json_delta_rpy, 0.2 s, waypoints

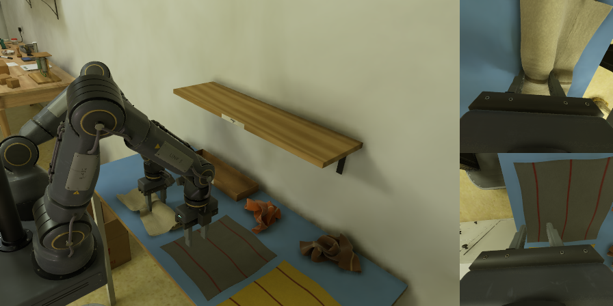R 359 -330 112, 0 0 -100, 100 0 0, 42. L 407 -20 16, 0 0 -100, -100 -1 0, 46. Base. Camera -74 -911 784, 60 64 -48, 75 -66 6

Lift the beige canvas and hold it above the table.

{"right": {"position": {"x": 0.0, "y": 0.4, "z": -0.4}, "rotation": {"roll": -0.1, "pitch": 0.0, "yaw": 0.2}}, "left": {"position": {"x": 0.5, "y": 0.2, "z": -0.3}, "rotation": {"roll": 0.0, "pitch": -0.3, "yaw": 0.0}, "grip": 0.33}, "base": {"forward": 0.6, "left": 0.2, "turn_left": 0.0}}
